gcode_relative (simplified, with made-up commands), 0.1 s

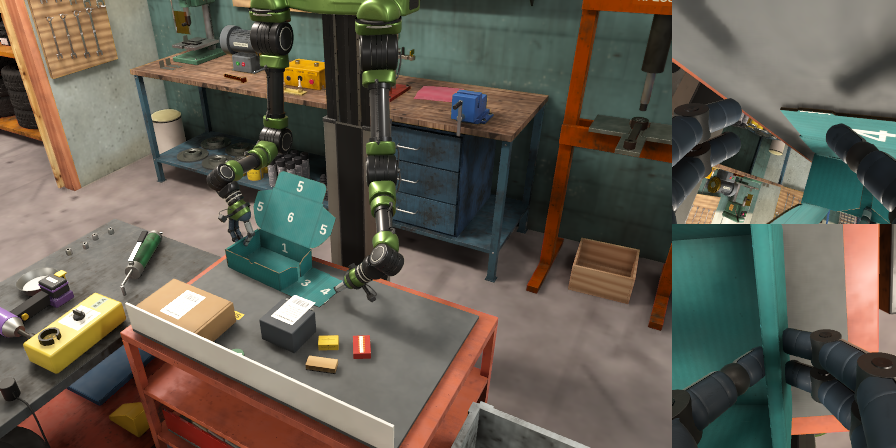R 484 -90 895, 10 6 -99, 0 -100 -6, 3, tips 0 -15 144, 12 5 145, -12 5 145. L 456 344 870, -46 -56 -69, 86 -46 -21, 53, tips 0 36 146, 12 -34 147, -12 -35 146. Base. Camera 1650 1181 1968, -69 -51 -52, -57 82 -4

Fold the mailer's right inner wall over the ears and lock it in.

T1 G91 G1 X0.1 Y-2.2 Z-0.3 A1.8 B-0.1 C0.0 S0.0
T2 G91 G1 X2.7 Y0.2 Z-1.6 A0.4 B0.2 C-0.5 S52.4
T2 M100 (thumb) 0.0 -1.3 0.0
T2 M100 (middle) 0.0 2.1 0.0
